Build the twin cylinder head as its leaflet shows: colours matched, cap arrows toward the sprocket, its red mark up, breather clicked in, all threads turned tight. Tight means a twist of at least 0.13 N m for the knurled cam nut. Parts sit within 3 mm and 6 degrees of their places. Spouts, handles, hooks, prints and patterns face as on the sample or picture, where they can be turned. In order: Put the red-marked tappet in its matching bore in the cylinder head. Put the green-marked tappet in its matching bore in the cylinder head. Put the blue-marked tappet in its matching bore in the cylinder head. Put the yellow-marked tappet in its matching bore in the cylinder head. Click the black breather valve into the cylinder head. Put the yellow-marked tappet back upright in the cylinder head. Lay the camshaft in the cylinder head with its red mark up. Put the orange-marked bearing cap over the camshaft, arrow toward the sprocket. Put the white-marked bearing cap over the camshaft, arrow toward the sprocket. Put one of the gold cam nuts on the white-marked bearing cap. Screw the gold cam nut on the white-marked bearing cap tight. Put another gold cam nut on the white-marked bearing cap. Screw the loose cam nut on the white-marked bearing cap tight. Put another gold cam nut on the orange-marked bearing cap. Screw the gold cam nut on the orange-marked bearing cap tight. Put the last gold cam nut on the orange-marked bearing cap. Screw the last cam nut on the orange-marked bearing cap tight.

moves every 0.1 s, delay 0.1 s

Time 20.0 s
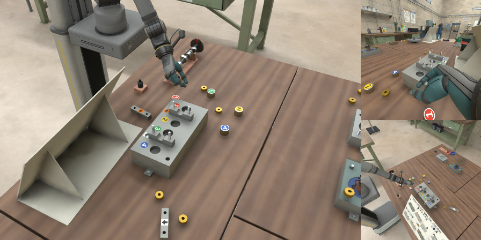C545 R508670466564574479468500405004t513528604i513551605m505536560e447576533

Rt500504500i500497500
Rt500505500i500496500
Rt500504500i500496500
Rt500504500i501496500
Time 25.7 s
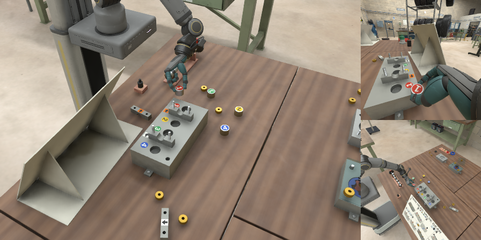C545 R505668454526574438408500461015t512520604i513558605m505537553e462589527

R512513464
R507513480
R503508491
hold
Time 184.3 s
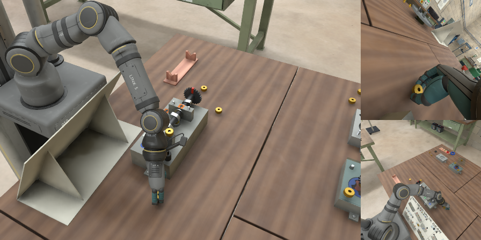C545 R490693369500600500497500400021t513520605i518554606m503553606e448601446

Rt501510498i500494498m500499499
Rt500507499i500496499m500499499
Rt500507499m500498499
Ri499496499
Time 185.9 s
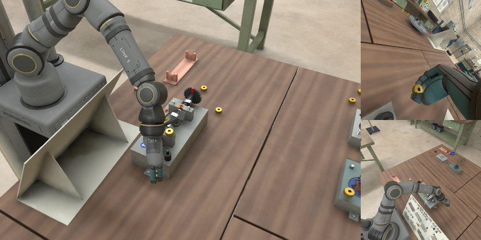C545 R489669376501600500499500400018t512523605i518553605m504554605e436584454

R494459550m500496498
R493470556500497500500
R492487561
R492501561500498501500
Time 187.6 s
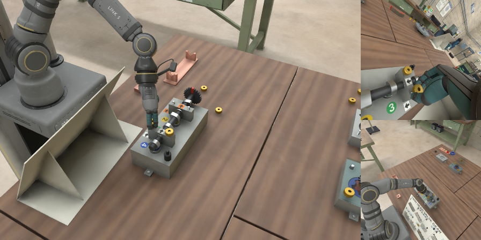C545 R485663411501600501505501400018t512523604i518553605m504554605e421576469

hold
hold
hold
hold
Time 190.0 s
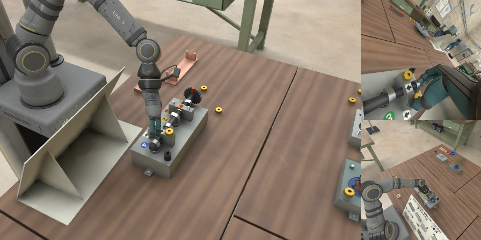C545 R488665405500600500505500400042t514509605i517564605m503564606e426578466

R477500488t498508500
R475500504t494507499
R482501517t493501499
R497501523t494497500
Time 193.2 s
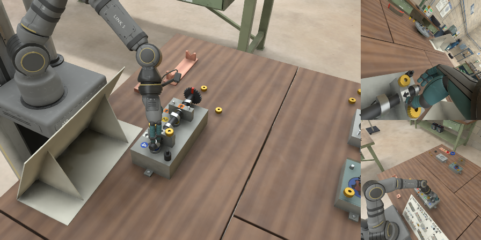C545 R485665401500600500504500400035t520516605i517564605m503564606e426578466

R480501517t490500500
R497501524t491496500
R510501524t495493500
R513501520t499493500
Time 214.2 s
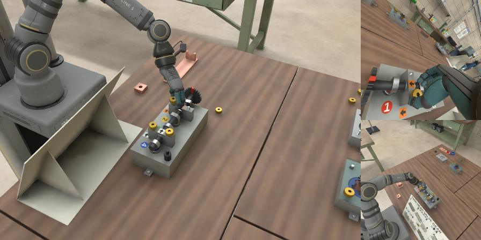C545 R504664435500600500539500408041t513510605i518563605m503564605e424580475

R495500475t500507499
R482500481t497507499
R476500495t494506499
R477500510t493501500
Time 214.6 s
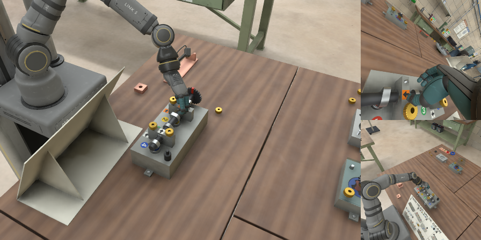C545 R500664429500600500538500408031t515520604i518563605m503564605e423578472

R490500521t495498500
R503501524t497495501
R517501516t500493501
R524501504t503493501
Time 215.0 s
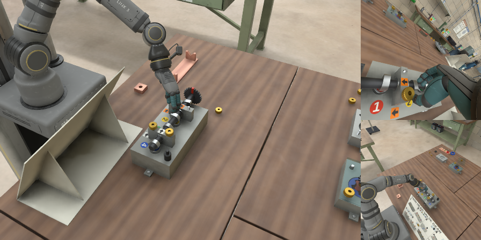C545 R498665434500600499539500408032t505519603i518563605m503564605e421578475

R522500489t509496501
R513500478t512504501
R497500475t509511501
R483500480t503514500
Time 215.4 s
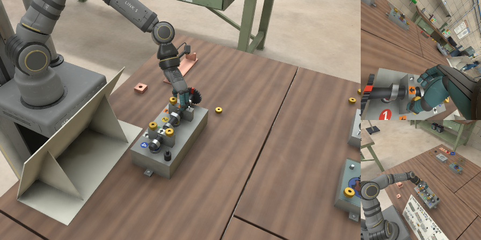C545 R504665431500600500539500408044t519507605i518563605m503564605e425580473

R476500494t497512499
R476501508t492508499
R489500520t493501500
R503501524t494496501
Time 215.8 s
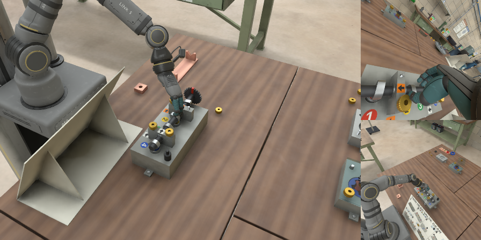C545 R498665430500600500538500408026t516525603i518563605m503564605e420577473

R517501517t497491502
R525501507t501488502
R523500494t508487502
R516500484501500499500t513490503
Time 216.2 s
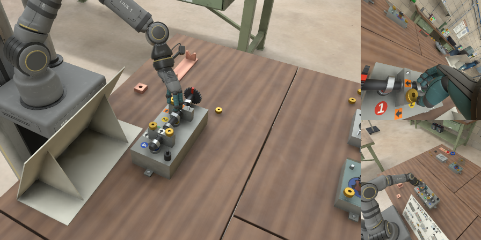C545 R501665434499600499538500408032t495519601i518563605m503564605e424580474

R503500483t521495503
R490501487t524498503
R481502500t523498502
R480502512t520498501
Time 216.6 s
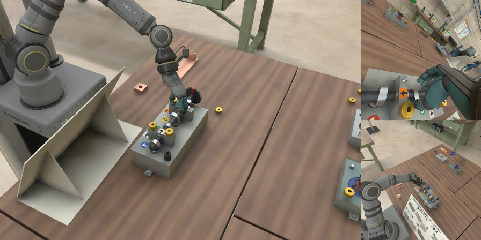C545 R501665428500600500539500408036t510515604i518563605m503564605e423578472

R491502522
R504502526t509492501
R519502521t508487501
R528502511t511485501
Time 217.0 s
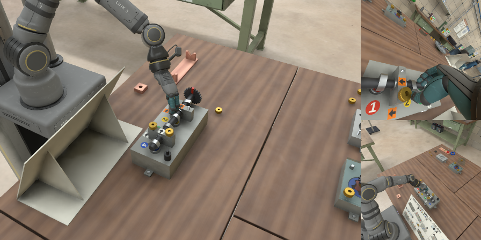C545 R497665433499600500538500408029t511522604i518563605m503564605e421578474

R527502496t517488500
R515501479t513500499
R495500476t495505500
R482499483t490507500
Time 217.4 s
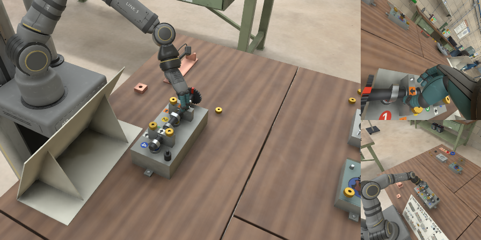C545 R504665431500600500538500408043t523508604i518563605m503564605e425580473

R477500497t490507500
R477501509t488503500
R487501521t487496501
R500501527t491491501
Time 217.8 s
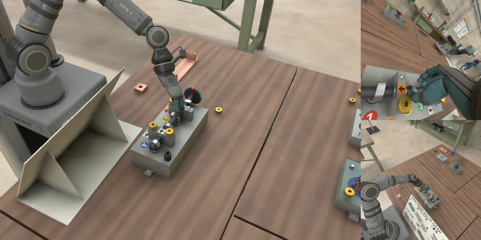C545 R498665430500600500538500407027t515524603i518563605m503564605e421577473

R506501525t496489501
R504501519t501491501
R500501511t504494501
Rt504500500
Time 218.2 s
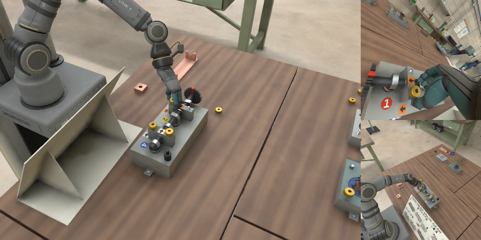C545 R499665438500600500538500408038t508513604i518563605m503564605e420578476

Rt504503500
hold
Rt502502500
R500500498
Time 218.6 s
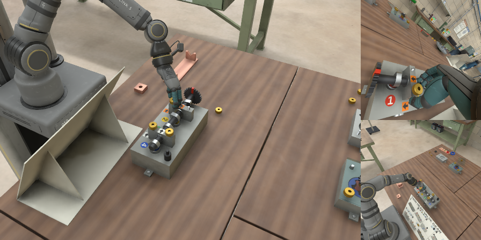C545 R498666439500600500538500408037t512514605i518563605m503564605e420578476

R501499495
R504498491
R512498489
R520499489
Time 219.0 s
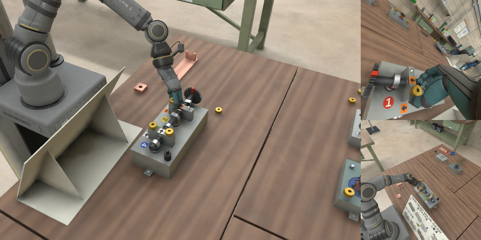C545 R500665437500600500538500408038t512513605i518563605m503564605e421579475

R518500483
R510500476t501505500
R495500475t500507499
R483500481t498508499
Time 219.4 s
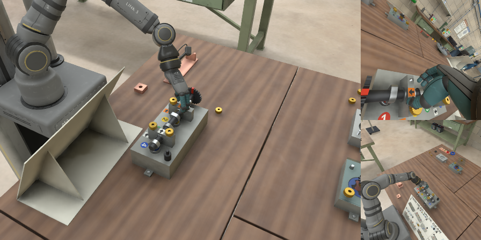C545 R504665431500600500538500408039t518512605i518563605m503564605e425580473

R476500495t494506499
R477500509t493501500
R489501521t494498500
R503501524t497495501
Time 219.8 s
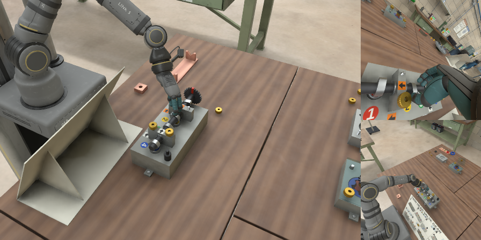C545 R497665432500600500538500408029t510522603i518563605m503564605e420577473

R517501517t499493501
R524500511t503493501
R516500520t509496501
R503500530t511503501e495504515
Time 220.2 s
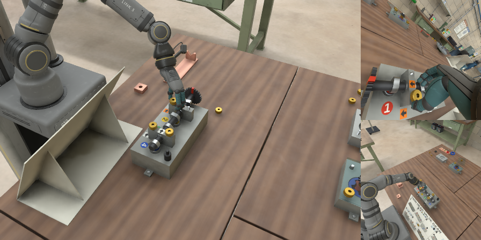C545 R503665438500600500538500408040t508511604i518563605m503564605e423580476

R488500522t506504500
R480500504t502503500
R474500492t500502500m500499500
R472500490t499501500
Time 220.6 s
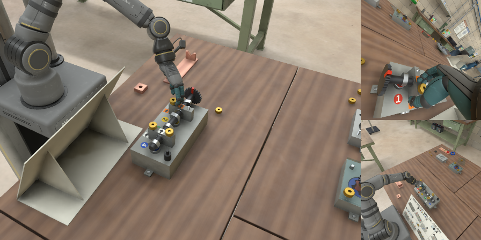C545 R498666442500600500539500408039t514515604i518564605m504568606e419579478

R486500481m500495500
R504500470i498494500
R517500476i499495500m500499500
R519500492i499499500m500501500
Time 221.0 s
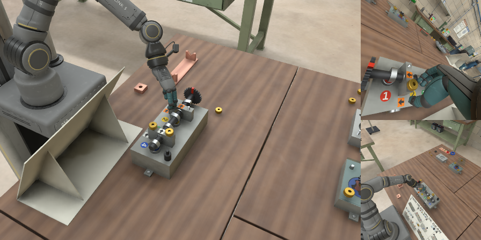C545 R497666435500600500538500408036t513515604i518563605m504563605e420578475

R520500503m500501500
R521500506i500501500
R514500518t505505500
R501500531t505508500
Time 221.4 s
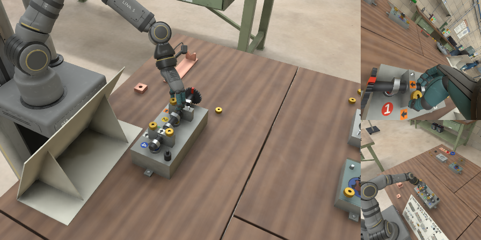C545 R503666437500600500538500408039t512512605i517563605m504564605e424581476

R488499524
R480499505t500501500
R474499491t499499500
R472500490m499495499
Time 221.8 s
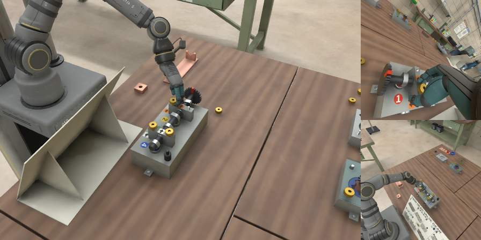C545 R498666442500600500539500408038t513516604i518564606m504567606e419578478

R486500481m499495499
R505500470i499495499
R517500476i500495499m500500499
R519500492i500499500m500501500
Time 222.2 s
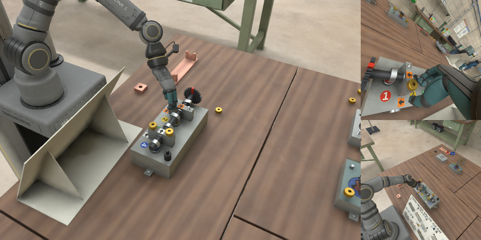C545 R497666435500600500538500408036t513515604i518563605m503563605e420578475

R520500503
R521500506
R514500519t506505500
R502499532t508508500
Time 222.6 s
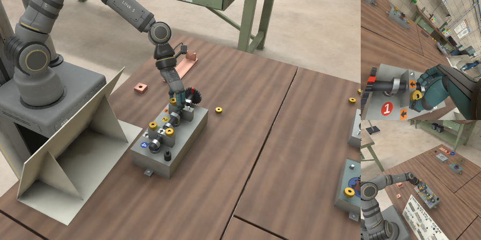C545 R503666437500600500538500408040t511511604i518564605m503564605e424581476

R488499524t504506500
R480499504t500501500
R474500491
R472500491m499495499
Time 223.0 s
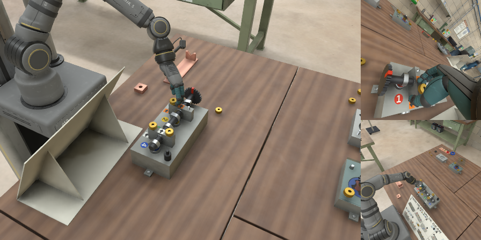C545 R498666442500600500539500408037t513516604i518564605m504567606e419578478

R489499492t499499500
R507500489
R515500489i499493499m500500501
R512500493m500501500
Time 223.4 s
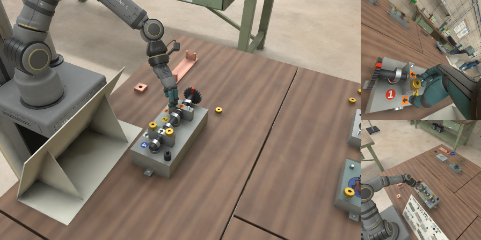C545 R498666439500600500538500408035t513515604i518563605m503563605e419578477

Ri500499500
hold
Ri500501500
Rt500502500i500498500m500498500
Rt500504500m500499500
Rt501512498i500493499m500497499
